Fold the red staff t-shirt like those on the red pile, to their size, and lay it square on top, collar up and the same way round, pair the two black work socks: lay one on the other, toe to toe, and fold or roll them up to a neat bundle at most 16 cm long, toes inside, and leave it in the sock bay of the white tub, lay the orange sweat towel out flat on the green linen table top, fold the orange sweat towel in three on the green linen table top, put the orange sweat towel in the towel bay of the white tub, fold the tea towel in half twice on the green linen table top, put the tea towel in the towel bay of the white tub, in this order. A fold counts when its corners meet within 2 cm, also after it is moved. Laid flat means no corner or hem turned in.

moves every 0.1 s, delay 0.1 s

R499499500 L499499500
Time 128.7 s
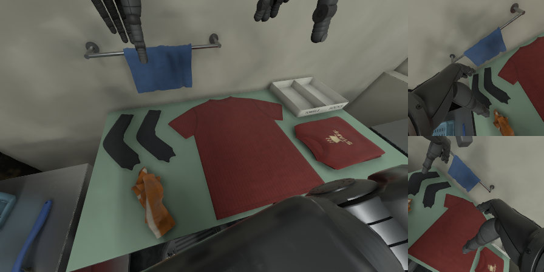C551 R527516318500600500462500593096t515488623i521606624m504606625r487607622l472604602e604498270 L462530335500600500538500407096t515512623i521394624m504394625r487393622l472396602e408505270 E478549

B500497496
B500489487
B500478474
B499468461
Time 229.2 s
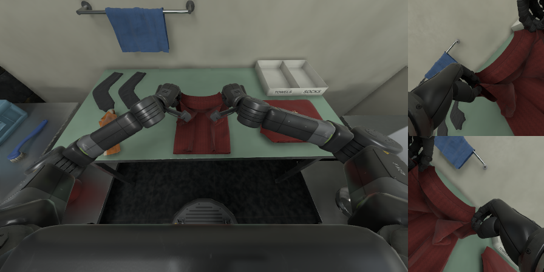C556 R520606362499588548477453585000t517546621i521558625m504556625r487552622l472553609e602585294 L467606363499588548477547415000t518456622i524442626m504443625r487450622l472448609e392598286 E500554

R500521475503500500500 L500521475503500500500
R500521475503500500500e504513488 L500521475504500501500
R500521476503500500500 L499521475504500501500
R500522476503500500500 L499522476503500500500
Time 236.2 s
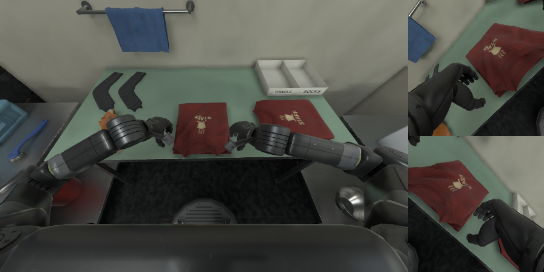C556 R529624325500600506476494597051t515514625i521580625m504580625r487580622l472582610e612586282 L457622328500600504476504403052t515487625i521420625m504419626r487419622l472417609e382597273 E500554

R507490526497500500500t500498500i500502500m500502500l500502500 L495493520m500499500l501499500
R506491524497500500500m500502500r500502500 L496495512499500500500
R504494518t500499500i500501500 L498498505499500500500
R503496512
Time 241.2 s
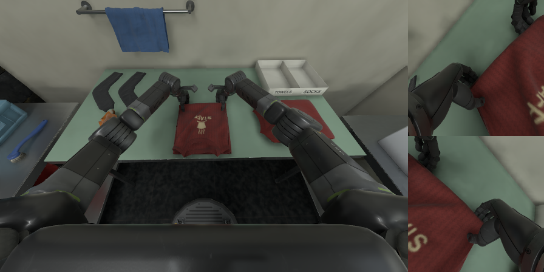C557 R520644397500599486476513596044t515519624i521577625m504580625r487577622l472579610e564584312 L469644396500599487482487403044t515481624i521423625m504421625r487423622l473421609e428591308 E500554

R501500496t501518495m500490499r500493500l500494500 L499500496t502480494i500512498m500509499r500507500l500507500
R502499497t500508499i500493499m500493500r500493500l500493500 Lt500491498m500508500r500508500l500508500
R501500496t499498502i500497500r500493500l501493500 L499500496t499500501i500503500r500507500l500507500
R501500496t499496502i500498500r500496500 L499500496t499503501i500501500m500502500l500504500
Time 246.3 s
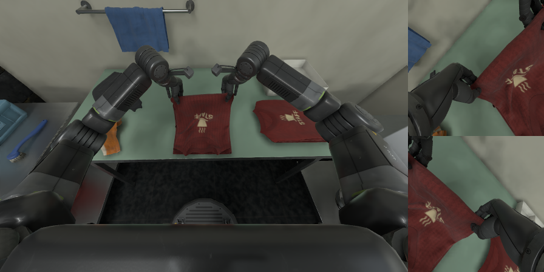C557 R521605368500599486476513596004t517543622i521563625m504561625r488556622l472558609e589574307 L468607366501599487482487402004t516458622i520439626m503440625r487444622l472443609e407588303 E500554

R500468473 L500470474l500501500
R500468474 L500470474
R500469474 L499470475e494486503
R500469474 L499469476e489476504
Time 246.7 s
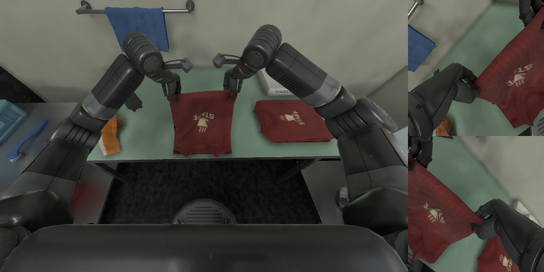C557 R521593358500599486476513596004t517543622i521563625m504561625r488556622l472558609e592570306 L468596357501599487482487403004t516458622i520439626m503440625r487444622l472444609e405585303 E500554

R500468475 L499469477e485468504
R499467475 L499468478e483463503
R499467476500502500500e501480503 L499467479499501500500e485461502
R498466476500503500500e502473502 L498466481e486459501
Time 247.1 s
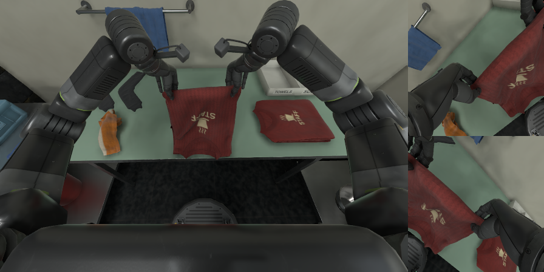C557 R521582349500599486476513596004t517543622i521563625m504561625r488556622l472558609e594565306 L468584348500599487482487403004t516458622i520439626m503440625r487444622l472444609e400574305 E500554

R497465477500504500500e503464501 L498464481499503500500e487458499
R496463477500504500500e502457500 L496461482500504500500e485456495
R494465477500505500500e501454498 L494461483500506500500e487458493
R492467477499505500500e499454496 L492463485500506500500e486461490
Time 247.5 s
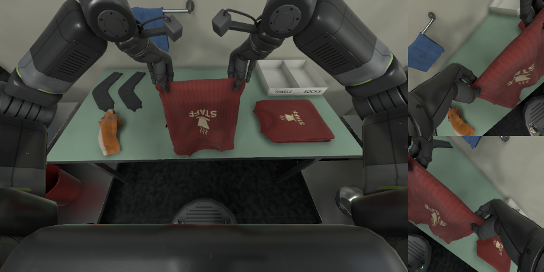C557 R520570342500599487481513597004t517543622i521563625m504561625r488556622l472558609e595552307 L467572342500599486478487403004t516458622i520439626m503441625r487444622l472444609e395558304 E500554

R490472478499507500500e495458497 L491468489500507500500e489472491
R487477478500509500500l500499500e491462498 L488473494500508500500e490484492
R480482478500511500500e484460499 L483479499499511500500e489494492
R474484479500512500500e478456498 L478482501500513500500
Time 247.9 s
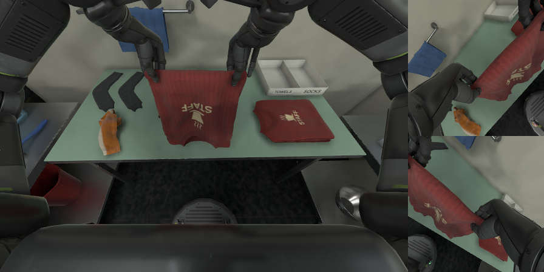C556 R516559332498599487492513599004t517543622i521562625m505561625r488556622l472558609e593536306 L463559338498599487468487406004t516458622i520439626m503441625r487445622l472444609e390547301 E500554

R470487480500512500500e473454496 L474486503500513499500
R470490482500512500500e471457494 L473489503500512499500
R475493486500509500500e476466494 L478493504500509500500
R484496491500506500500e483479496 L486496503500506501500
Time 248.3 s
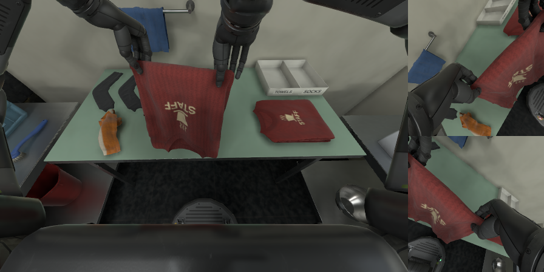C557 R504554325496599487507513599004t517543622i521562625m505561625r488556622l472557609e584519304 L453554340497599487453487413003t516458622i520439626m503441625r487445622l472444609e386547297 E500554

R494498495e491490498
L500499500500501500500
hold
hold
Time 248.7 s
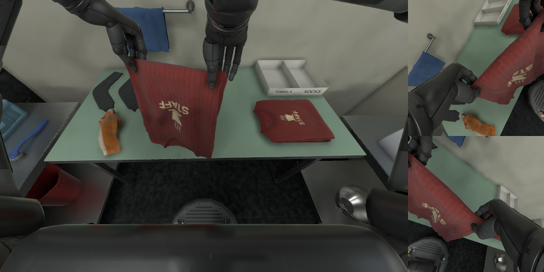C557 R501554324496599487511513598004t517543622i521562625m505561625r488556622l472557609e579513303 L450554341496599487449487415003t517458622i520439626m503441625r487445622l472444609e384547295 E500554

hold
hold
hold
hold
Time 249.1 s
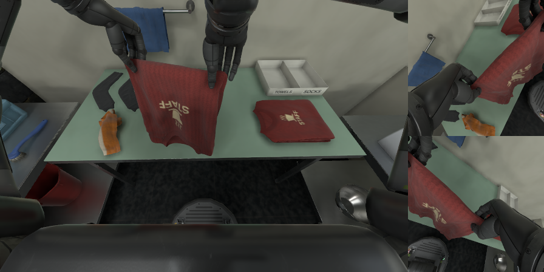C556 R501554324496599487511513599004t517543622i521562625m505561625r488556622l472557609e579513303 L450554341496599487449487415003t517458622i520439626m503441625r487445622l472444609e384547295 E500554

hold
hold
hold
hold
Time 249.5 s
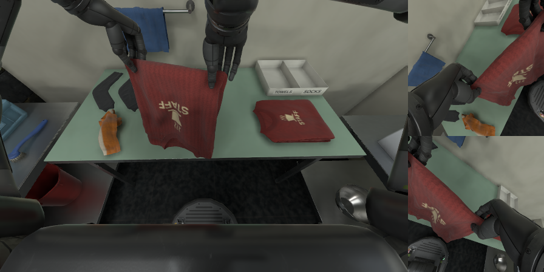C557 R501554324496599487511513599004t517543622i521562625m505561625r488556622l472557609e579513303 L450554341496599487449487415003t517458622i520439626m503441625r487445622l472444609e384547295 E500554

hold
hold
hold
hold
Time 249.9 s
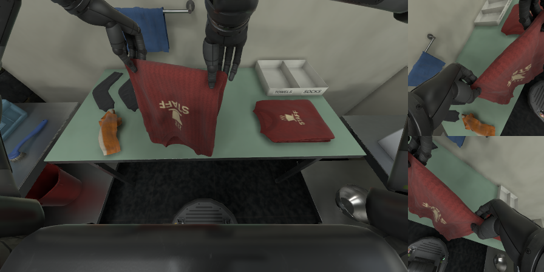C557 R501554324496599487511513599004t517543622i521562625m505561625r488556622l472557609e579513303 L450554341496599487449487415003t517458622i520439626m503441625r487445622l472444609e384547295 E500554

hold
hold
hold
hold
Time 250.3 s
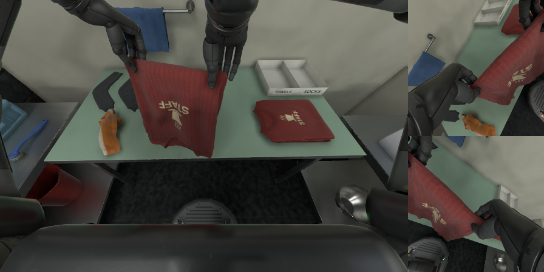C557 R501554324496599487511513599004t517543622i521562625m505561625r488556622l472557609e579513303 L450554341496599487449487415003t517458622i520439626m503441625r487445622l472444609e384547295 E500554

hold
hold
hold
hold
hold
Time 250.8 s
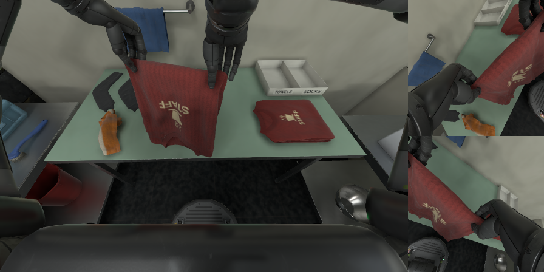C557 R501554324496599487511513599004t517543622i521562625m505561625r488556622l472557609e579513303 L450554341496599487449487415003t517458622i520439626m503441625r487445622l472444609e384547295 E500554

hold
B501499496
B505498488
B510496477
B515493466
B520491456
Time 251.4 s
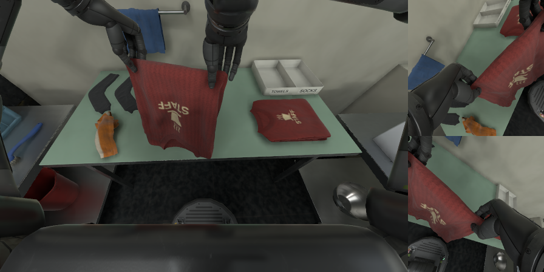C556 R501554324496599487511513599004t517543622i521562625m505561625r488556622l472557609e581514304 L450554341496599487449487415003t517458622i520439626m503441625r487445622l472444609e385547298 E500554

B524489446
B526487438
B529485430
B532484425
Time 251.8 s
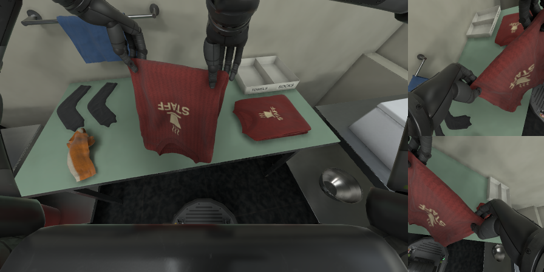C557 R502554324496599487511513599004t516543622i521562625m505561625r488556622l472557609e580514303 L451554341496599487449487415003t517458622i520439626m503441625r487445622l472444609e385547295 E500554

B533483422
L501499500 B534482420
B534482419
Ri499483494 B534482420
